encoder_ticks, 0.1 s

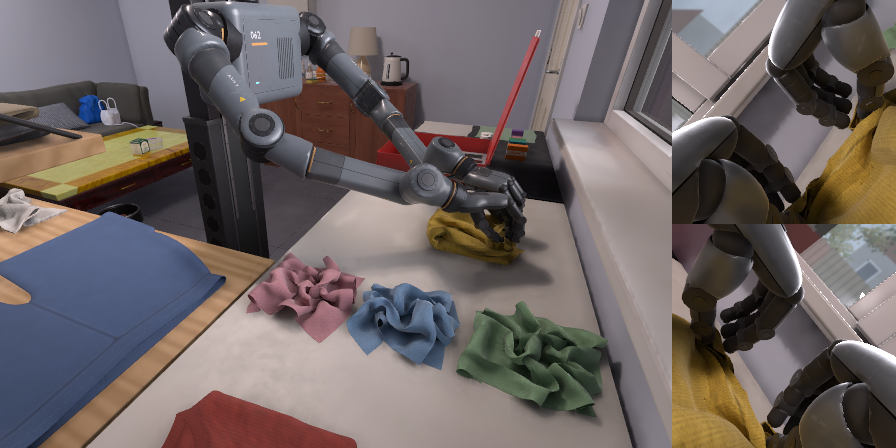R joints 45 18 -47 49 10 -8 23, 794 -75 808, 54 8 -84, 69 54 49, 6, tips 17 35 124, 24 57 124, 6 58 125, -14 58 121. L joints 49 15 -60 45 -30 -26 82, 783 28 807, 54 6 -84, -81 30 -50, 7, tips 17 -34 124, 24 -58 124, 6 -58 124, -14 -58 121. Torso joints 639. Base. Camera 840 -844 1199, -46 75 -47, 85 52 0
2555,2258,1515,2604,2167,1959,2313,6,17,35,124,24,57,124,6,58,125,-14,58,121,2601,2216,1369,2555,1706,1752,2977,7,17,-34,124,24,-58,124,6,-58,124,-14,-58,121,639,0,0,2048

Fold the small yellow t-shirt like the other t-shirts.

2555,2258,1515,2603,2167,1959,2313,10,17,33,124,24,59,124,6,60,124,-13,60,121,2601,2216,1369,2555,1706,1753,2977,10,17,-34,123,24,-59,124,6,-60,124,-13,-60,121,639,0,0,2048
